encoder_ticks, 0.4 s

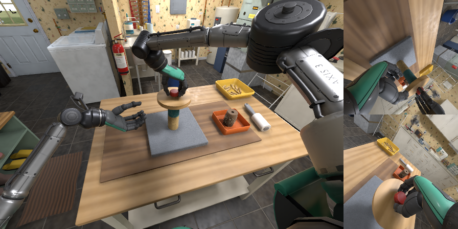R joints 112 21 -116 73 88 -106 135, 551 -194 250, 0 -1 -100, -1 -100 1, 34, tips 15 23 124, 21 72 126, 4 73 126, -13 65 122, -28 67 109. L joints 34 25 -33 100 75 -61 132, 516 -40 221, 19 -97 13, -18 10 98, 42, tips 15 -18 124, 21 -75 125, 4 -75 125, -13 -76 122, -27 -77 109. Torso joints 350. Base. Head -19 40. Camera 97 -26 554, 70 -25 -67, -32 -95 1
3324,2285,725,2880,3047,846,3582,34,15,23,124,21,72,126,4,73,126,-13,65,122,-28,67,109,2434,2335,1668,3185,2899,1353,3548,42,15,-18,124,21,-75,125,4,-75,125,-13,-76,122,-27,-77,109,350,0,0,2048,1834,2503

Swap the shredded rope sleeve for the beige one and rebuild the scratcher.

3387,2471,716,3164,2868,1097,3213,47,15,16,124,21,78,126,4,78,126,-13,78,122,-28,79,109,2434,2334,1668,3183,2898,1353,3547,42,15,-18,124,21,-76,125,4,-75,125,-13,-76,122,-28,-77,109,350,0,0,2048,1834,2503
